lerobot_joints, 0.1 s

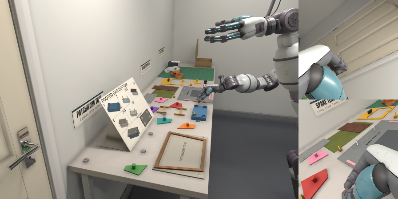R joints 35 39 -27 113 -5 -74 128, 744 -308 53, 69 30 -66, 32 -94 -9, 0, tips 21 49 154, 24 70 155, 9 54 89. L joints 69 23 2 114 11 -81 107, 839 366 588, 89 -45 -9, -43 -88 19, 119, tips 21 14 152, 30 -130 154, 6 -130 154. Torso joints 484. Base. Camera 1038 1205 636, 5 -93 -36, -100 -5 -1
{"right_j1.pos": 34.7, "right_j2.pos": 39.4, "right_j3.pos": -26.7, "right_j4.pos": 113.1, "right_j5.pos": -5.2, "right_j6.pos": -73.6, "right_j7.pos": 127.9, "right_grip.pos": 0, "right_thumb_x.pos": 20.9, "right_thumb_y.pos": 48.5, "right_thumb_z.pos": 153.7, "right_index_x.pos": 24.3, "right_index_y.pos": 70.0, "right_index_z.pos": 155.2, "right_middle_x.pos": 8.7, "right_middle_y.pos": 54.5, "right_middle_z.pos": 88.5, "left_j1.pos": 68.6, "left_j2.pos": 23.5, "left_j3.pos": 2.2, "left_j4.pos": 113.7, "left_j5.pos": 11.4, "left_j6.pos": -81.2, "left_j7.pos": 106.9, "left_grip.pos": 100, "left_thumb_x.pos": 21.4, "left_thumb_y.pos": 13.5, "left_thumb_z.pos": 151.9, "left_index_x.pos": 29.9, "left_index_y.pos": -129.6, "left_index_z.pos": 153.6, "left_middle_x.pos": 5.8, "left_middle_y.pos": -130.1, "left_middle_z.pos": 154.5, "t1.pos": 483.8, "forward.pos": 0.0, "left.pos": 0.0, "turn_left.pos": 0.0}

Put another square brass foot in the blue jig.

{"right_j1.pos": 37.4, "right_j2.pos": 36.2, "right_j3.pos": -27.9, "right_j4.pos": 115.8, "right_j5.pos": -8.3, "right_j6.pos": -83.1, "right_j7.pos": 129.2, "right_grip.pos": 0, "right_thumb_x.pos": 21.2, "right_thumb_y.pos": 51.6, "right_thumb_z.pos": 153.7, "right_index_x.pos": 24.6, "right_index_y.pos": 67.3, "right_index_z.pos": 154.4, "right_middle_x.pos": 8.7, "right_middle_y.pos": 54.5, "right_middle_z.pos": 88.3, "left_j1.pos": 68.6, "left_j2.pos": 23.5, "left_j3.pos": 2.3, "left_j4.pos": 113.6, "left_j5.pos": 11.5, "left_j6.pos": -81.2, "left_j7.pos": 106.8, "left_grip.pos": 100, "left_thumb_x.pos": 21.3, "left_thumb_y.pos": 13.5, "left_thumb_z.pos": 151.9, "left_index_x.pos": 29.9, "left_index_y.pos": -129.5, "left_index_z.pos": 153.6, "left_middle_x.pos": 5.8, "left_middle_y.pos": -130.0, "left_middle_z.pos": 154.5, "t1.pos": 483.5, "forward.pos": 0.0, "left.pos": 0.0, "turn_left.pos": 0.0}
